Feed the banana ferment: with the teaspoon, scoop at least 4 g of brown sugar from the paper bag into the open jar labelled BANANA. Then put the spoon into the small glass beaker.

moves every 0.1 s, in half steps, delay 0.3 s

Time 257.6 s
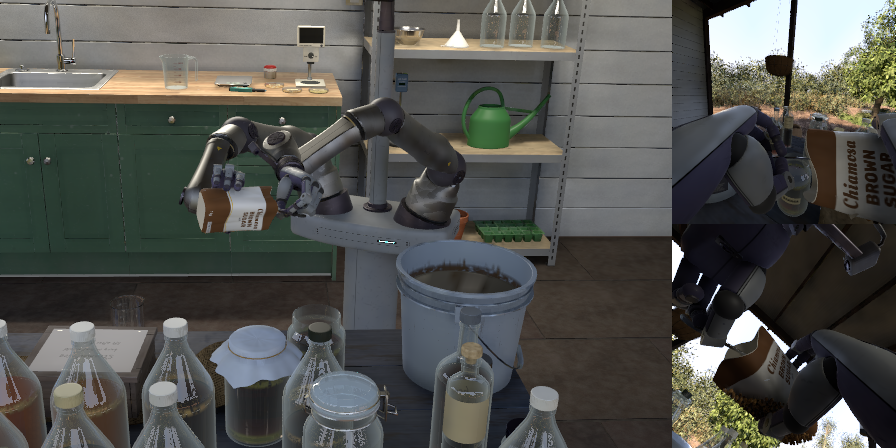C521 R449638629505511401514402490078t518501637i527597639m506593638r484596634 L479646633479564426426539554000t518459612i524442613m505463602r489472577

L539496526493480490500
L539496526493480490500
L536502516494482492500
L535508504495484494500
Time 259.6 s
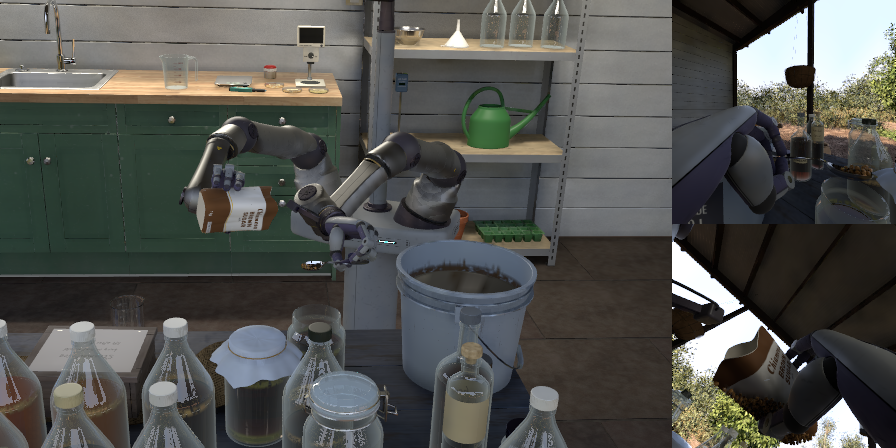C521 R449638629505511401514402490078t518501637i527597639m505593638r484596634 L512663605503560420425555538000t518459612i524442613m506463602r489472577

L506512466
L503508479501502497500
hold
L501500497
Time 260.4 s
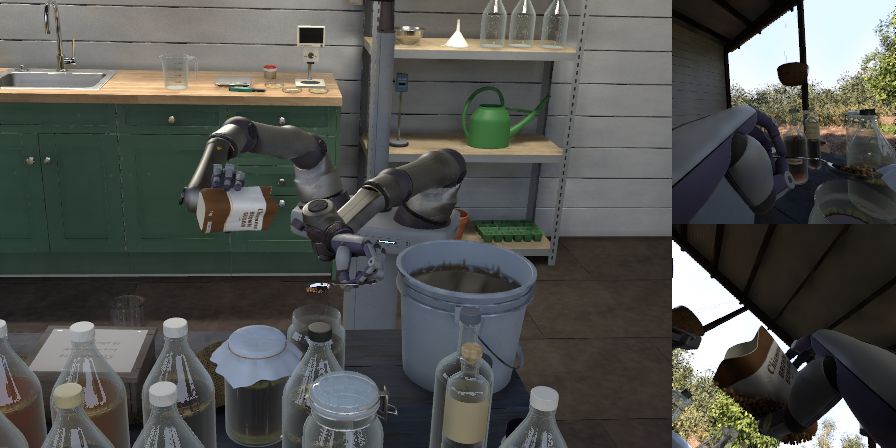C521 R449638629505511401514402490078t518501637i527597639m505593638r484596634 L515667593504562422429556541000t518459612i524442613m505463602r489472577

hold
hold
hold
hold
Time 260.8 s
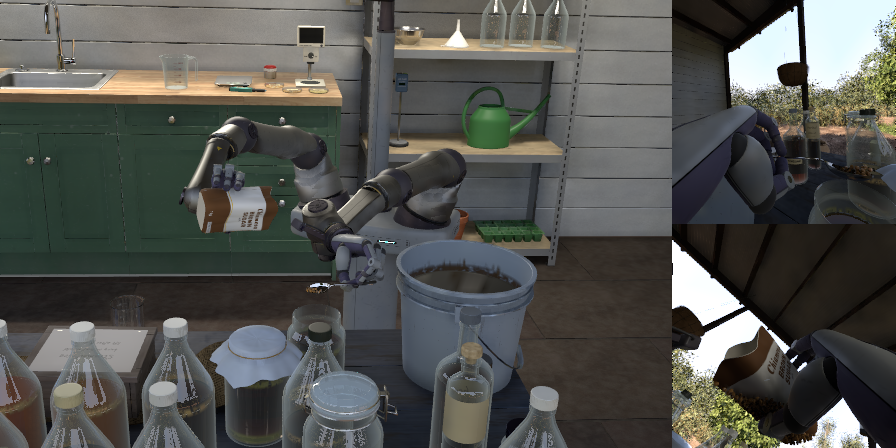C521 R449638629505511401514402490078t518501637i527597639m505593638r484596634 L515667593504562422429556541000t518459612i524442613m505463602r489472577

hold
hold
hold
hold
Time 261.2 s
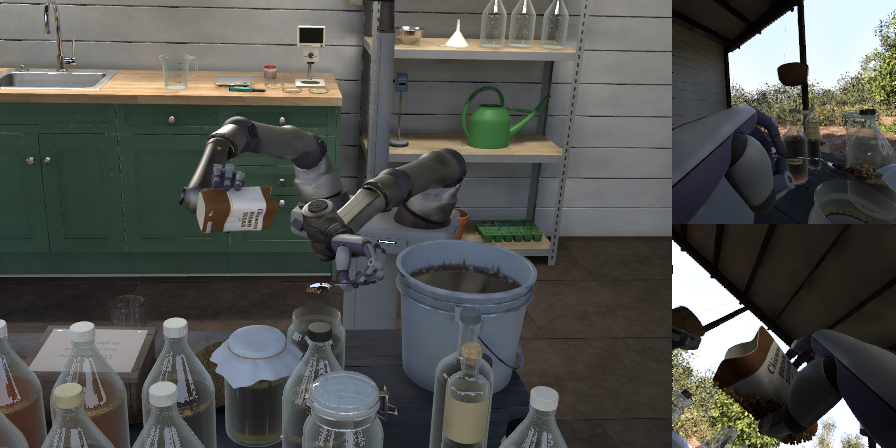C521 R449638629505511401514402490078t518501637i527597639m505593638r484596634 L515667593504562422429556541000t518459612i524442613m505463602r489472577

hold
hold
hold
hold
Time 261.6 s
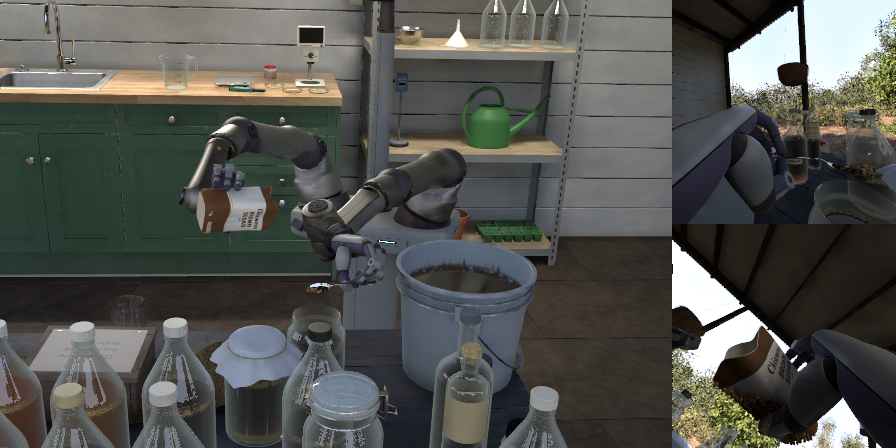C521 R449638629505511401514402490078t518501637i527597639m506593638r484596634 L515667593504562422429556541000t518459612i524442613m505463602r489472577

hold
hold
hold
hold
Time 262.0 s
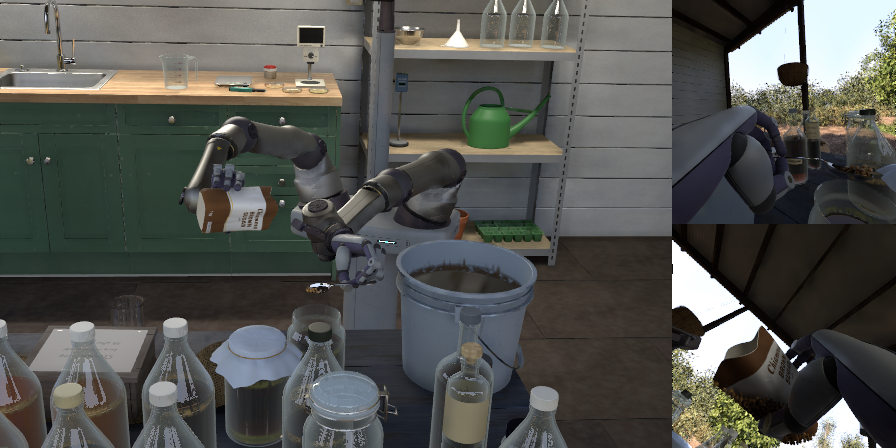C521 R449638629505511401514402490078t518501637i527597639m505593638r484596634 L515667593504562422429556541000t518459612i524442613m506463602r489472577

hold
hold
hold
hold
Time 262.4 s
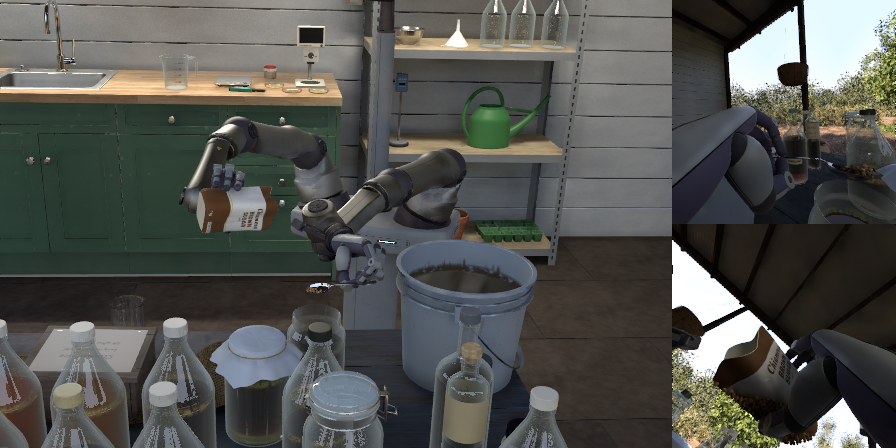C521 R449638629505511401514402490078t518501637i527597639m505593638r484596634 L515667593504562422429556541000t518459612i524442613m505463602r489472577

hold
hold
hold
hold
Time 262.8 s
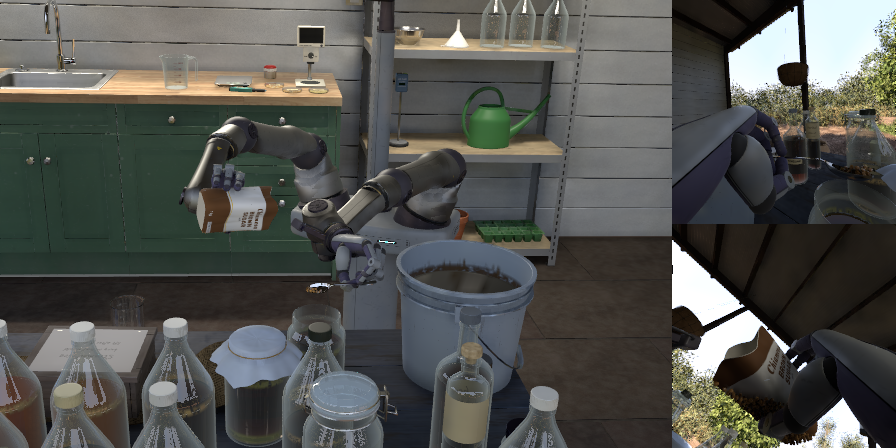C521 R449638629505511401514402490078t518501637i527597639m505593638r484596634 L515667593504562422429556541000t518459612i524442613m506463602r489472577

hold
hold
hold
hold
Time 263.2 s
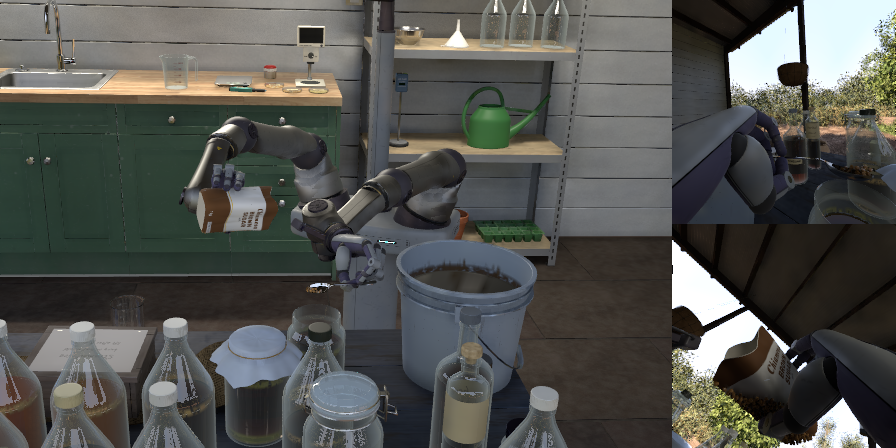C521 R449638629505511401514402490078t518501637i527597639m506593638r484596634 L515667593504562422429556541000t518459612i524442613m506463602r489472577

hold
hold
hold
hold
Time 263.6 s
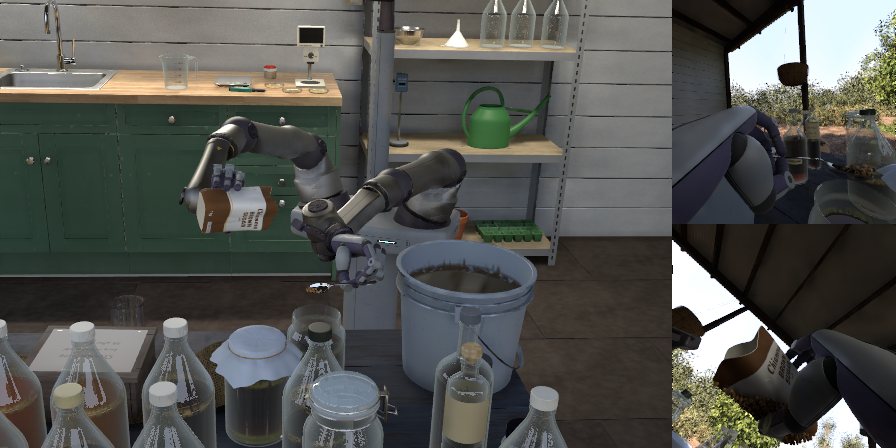C521 R449638629505511401514402490078t518501637i527597639m506593638r484596634 L515667593504562422429556541000t518459612i524442613m506463602r489472577

hold
hold
hold
hold
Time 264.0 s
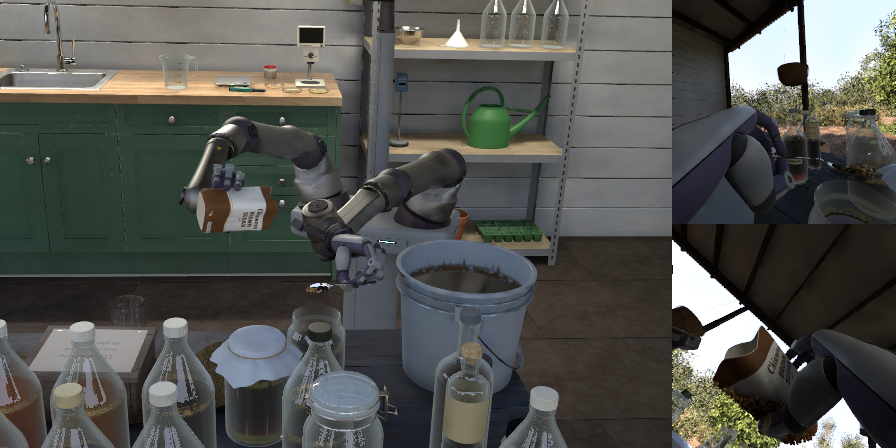C521 R449638629505511401514402490078t518501637i527597639m506593638r484596634 L515667593504562422429556541000t518459612i524442613m505463602r489472577

hold
hold
hold
hold
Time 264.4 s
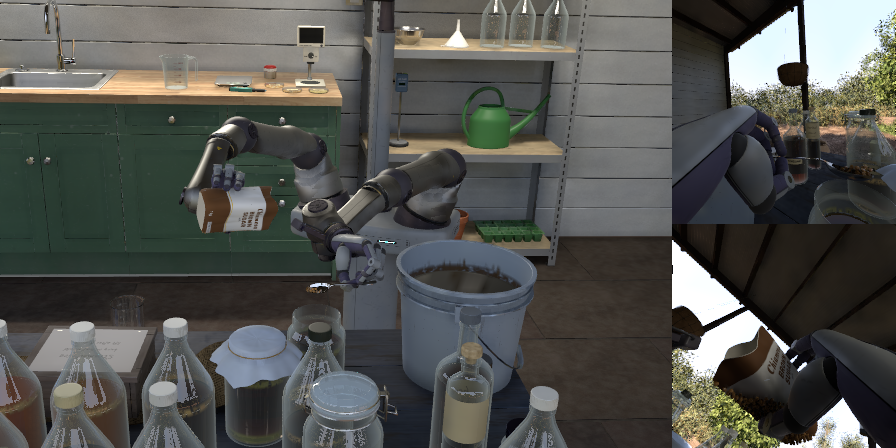C521 R449638629505511401514402490078t518501637i527597639m506593638r484596634 L515667593504562422429556541000t518459612i524442613m506463602r489472577

hold
hold
hold
hold
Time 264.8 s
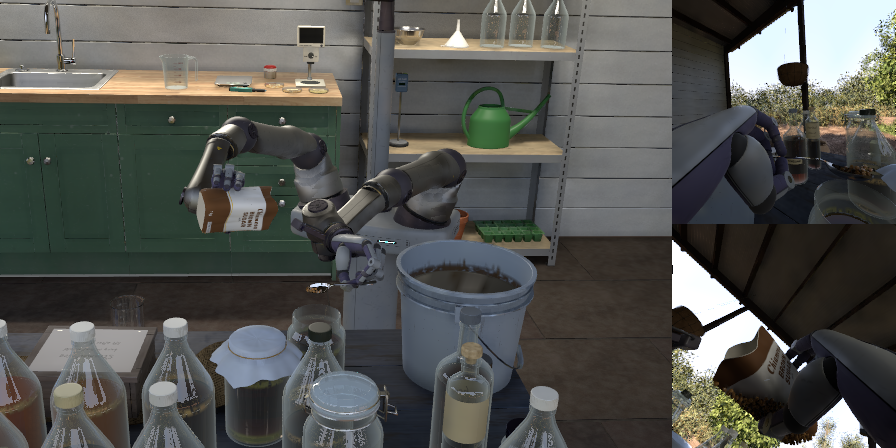C521 R449638629505511401514402490078t518501637i527597639m505593638r484596634 L515667593504562422429556541000t518459612i524442613m505463602r489472577

hold
hold
hold
hold
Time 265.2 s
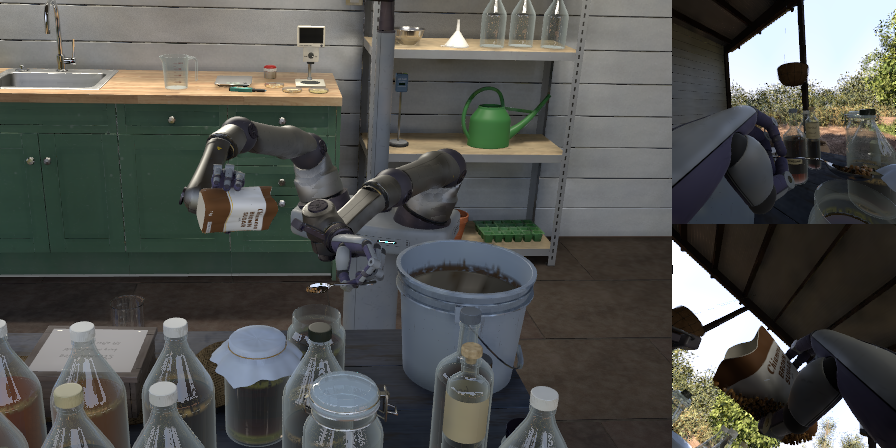C521 R449638629505511401514402490078t518501637i527597639m506593638r484596634 L515667593504562422429556541000t518459612i524442613m505463602r489472577

hold
hold
hold
hold
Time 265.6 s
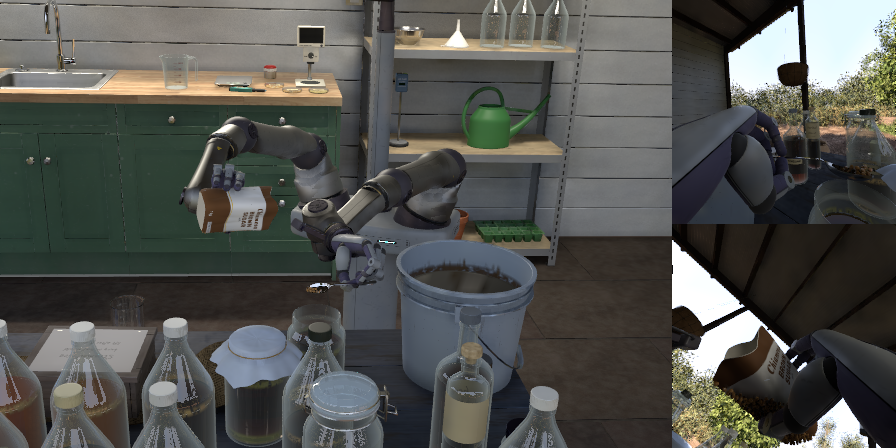C521 R449638629505511401514402490078t518501637i527597639m505593638r484596634 L515667593504562422429556541000t518459612i524442613m506463602r489472577

hold
hold
hold
hold
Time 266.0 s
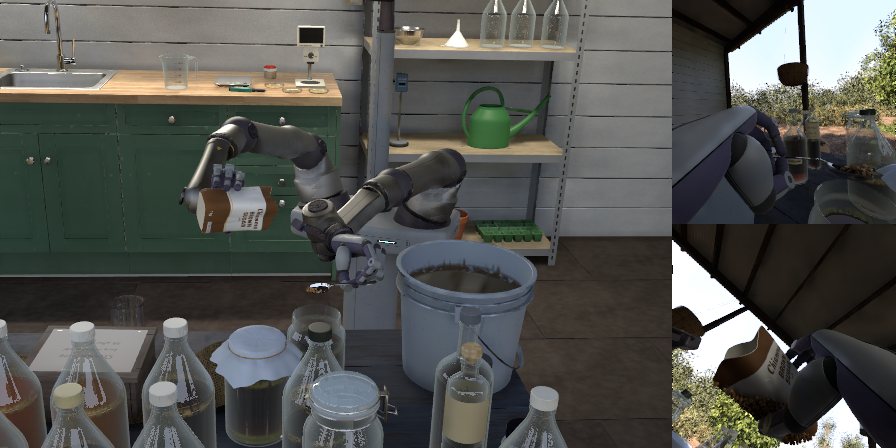C521 R449638629505511401514402490078t518501637i527597639m506593638r484596634 L515667593504562422429556541000t518459612i524442613m506463602r489472577

hold
hold
hold
hold
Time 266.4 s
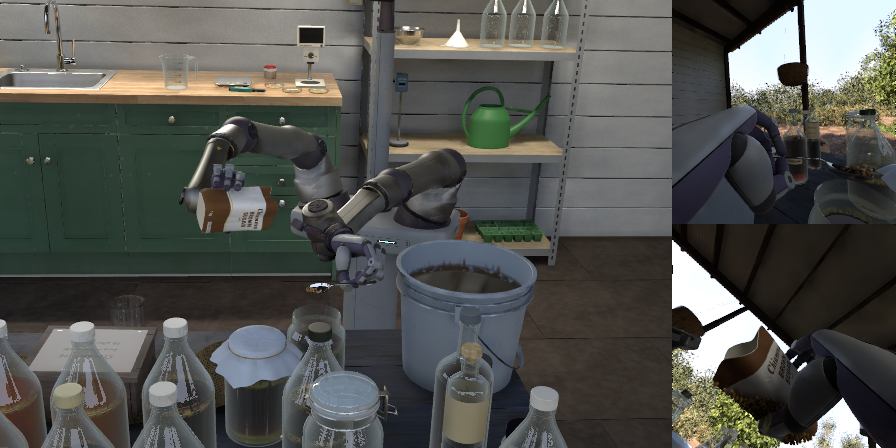C521 R449638629505511401514402490078t518501637i527597639m506593638r484596634 L515667593504562422429556541000t518459612i524442613m506463602r489472577

hold
hold
hold
hold
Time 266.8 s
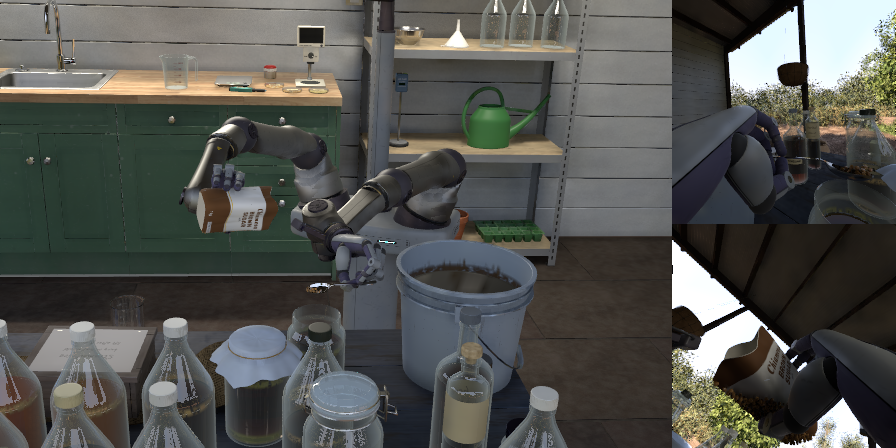C521 R449638629505511401514402490078t518501637i527597639m505593638r484596634 L515667593504562422429556541000t518459612i524442613m505463602r489472577

hold
hold
hold
hold
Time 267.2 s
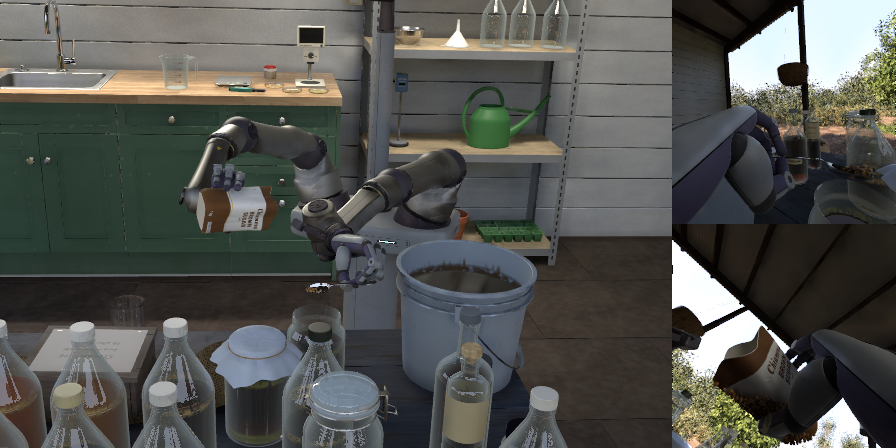C521 R449638629505511401514402490078t518501637i527597639m506593638r484596634 L515667593504562422429556541000t518459612i524442613m505463602r489472577

hold
hold
hold
hold
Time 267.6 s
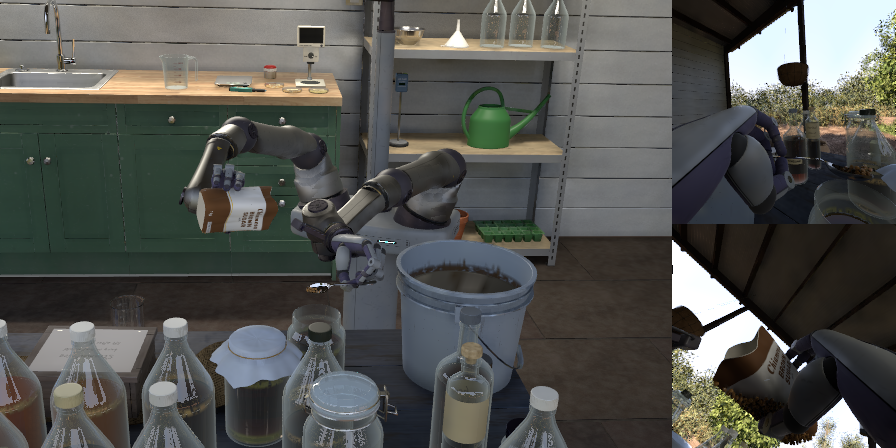C521 R449638629505511401514402490078t518501637i527597639m505593638r484596634 L515667593504562422429556541000t518459612i524442613m505463602r489472577

hold
hold
hold
hold
